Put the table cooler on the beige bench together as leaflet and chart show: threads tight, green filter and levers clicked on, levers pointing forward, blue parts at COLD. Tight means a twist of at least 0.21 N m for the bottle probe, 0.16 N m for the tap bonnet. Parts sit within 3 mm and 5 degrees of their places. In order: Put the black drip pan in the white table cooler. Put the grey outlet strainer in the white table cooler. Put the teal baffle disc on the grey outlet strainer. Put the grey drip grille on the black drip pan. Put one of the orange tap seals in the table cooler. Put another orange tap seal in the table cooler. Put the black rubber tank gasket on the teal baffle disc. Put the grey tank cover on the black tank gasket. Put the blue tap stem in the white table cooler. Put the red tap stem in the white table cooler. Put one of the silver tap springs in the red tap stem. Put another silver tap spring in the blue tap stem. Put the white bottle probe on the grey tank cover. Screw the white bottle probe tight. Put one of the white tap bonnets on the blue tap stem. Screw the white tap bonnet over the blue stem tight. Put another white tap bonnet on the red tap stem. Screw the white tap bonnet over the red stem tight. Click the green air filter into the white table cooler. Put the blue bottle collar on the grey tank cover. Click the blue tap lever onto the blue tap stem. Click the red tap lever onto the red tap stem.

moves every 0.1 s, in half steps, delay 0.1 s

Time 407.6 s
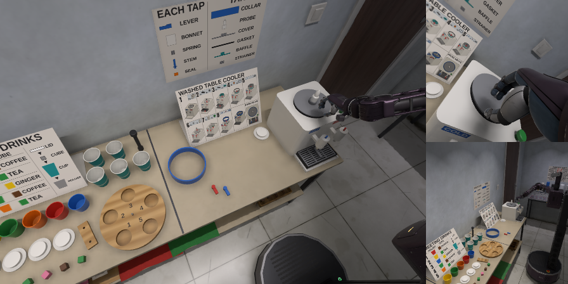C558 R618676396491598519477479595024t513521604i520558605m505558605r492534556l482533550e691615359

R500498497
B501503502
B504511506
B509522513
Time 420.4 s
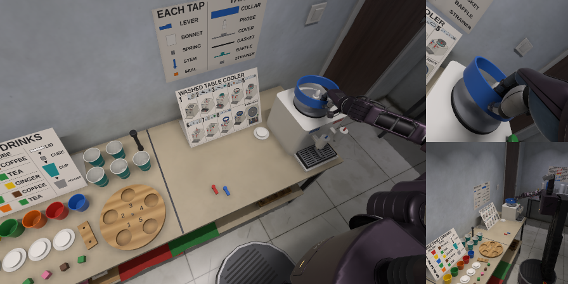C558 R619676404499594533493467594002t513532604i519547605m505546605r491536547l482535543e665627317

R497530498e492482517
R497528498
R497522498
R498516496501500498500
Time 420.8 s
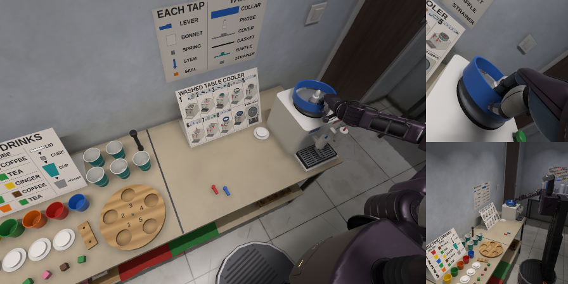C558 R619682404501594533493467594002t513532604i519547605m505546605r491536547l482535543e663625320

R498512496
R498510493e498494503
R499506492e499494502
R500504490e501496498
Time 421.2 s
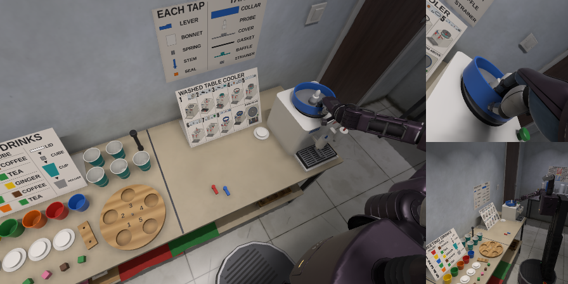C558 R619685404501594534493467594002t513532604i519547605m505546605r491536547l482535543e663625321

R500506490e501500498
R499508492e499500502
R496510495e498494506
R498512496
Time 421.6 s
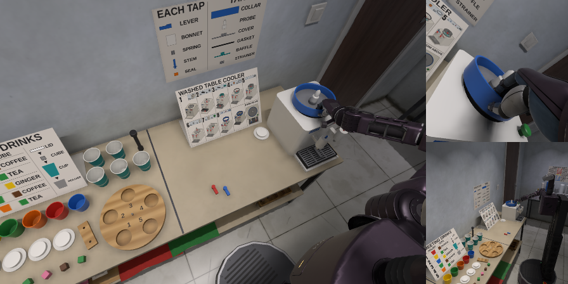C558 R619686402501594534493466594002t513532604i519547605m505546605r491536547l482535543e663624321

R498512496
R500514497t500514494
R497512498
hold
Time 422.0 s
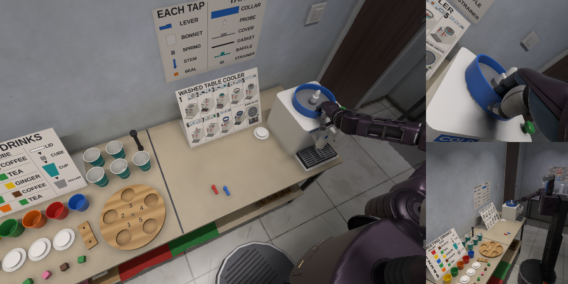C558 R619689402501594534493466594002t513532604i519547605m505546605r491536547l482535543e662624322

hold
R498498499m500493497
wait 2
Rt500507498i500496499m499497499
Rt499500500i500499500m499500500
R498500499t500498500i500502500m500502500
Rt500496500i500504500m500504500
Rt500493500i500508500m500510500r500500501l500500501
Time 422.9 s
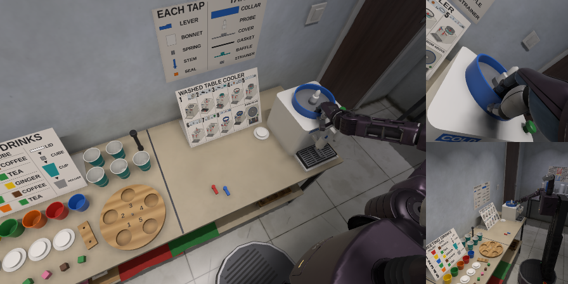C558 R619690401501594534493466594004t512531605i520547606m505546606r491536547l482535543e662624322

Rt500493500i500507500m500508500r500497503l501498502
Rt500496500r500498505l500498504
Rr500499503l500499503
Rr500500502
